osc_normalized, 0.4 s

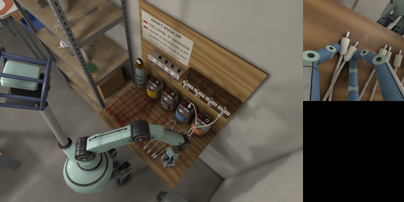R 294 -372 18, -53 12 -84, 16 99 4, 23, tips 0 -39 149, 8 5 147, -9 4 147. Base. Camera 4 -505 1444, 36 33 -87, 68 -74 0

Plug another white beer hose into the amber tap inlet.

[0.009, 0.026, -0.010, 0.000, 0.000, 0.000, 0.71, 0.000, 0.000, 0.000, 0.000, 0.000, 0.000, 0.008, 0.005, -0.005, 0.000, 0.000, 0.000]
